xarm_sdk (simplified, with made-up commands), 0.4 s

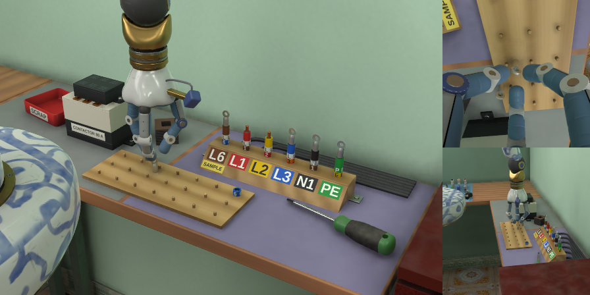R 452 77 770, 0 0 -100, -86 50 0, 18, tips 0 -17 146, 14 8 147, -15 9 147. Base. Camera -151 -544 1243, 69 54 -48, 62 -78 1
arm.set_servo_cartesian([452.2, 77.0, 769.6, 179.8, 0.0, -120.2])
arm.set_gripper_position(106)
arm.move_thumb(0.0, -16.8, 146.2)
arm.move_index(14.4, 8.3, 146.9)
arm.move_middle(-14.6, 8.9, 146.8)
base.move(0.0, 0.0, 0.0)

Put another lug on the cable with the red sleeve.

arm.set_servo_cartesian([453.3, 76.6, 746.5, 179.8, 0.0, -120.3])
arm.set_gripper_position(107)
arm.move_thumb(0.0, -16.1, 146.2)
arm.move_index(14.4, 8.2, 147.0)
arm.move_middle(-14.4, 8.9, 146.9)
